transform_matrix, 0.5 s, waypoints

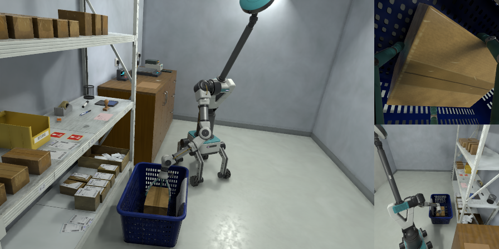R 373 -612 110, 22 -25 -94, 82 -47 32, 172, tips 0 -78 203, 87 39 198, -93 45 194. Base. Camera 1875 -1318 1355, -80 48 -35, 47 87 10
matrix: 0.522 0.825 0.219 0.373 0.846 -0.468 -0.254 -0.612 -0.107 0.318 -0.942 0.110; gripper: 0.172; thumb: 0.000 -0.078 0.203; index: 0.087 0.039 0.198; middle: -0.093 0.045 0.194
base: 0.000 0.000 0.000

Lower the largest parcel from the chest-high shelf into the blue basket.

matrix: 0.524 0.820 0.230 0.373 0.845 -0.465 -0.265 -0.612 -0.111 0.333 -0.936 0.087; gripper: 0.156; thumb: 0.001 -0.074 0.203; index: 0.046 0.036 0.205; middle: -0.058 0.041 0.202
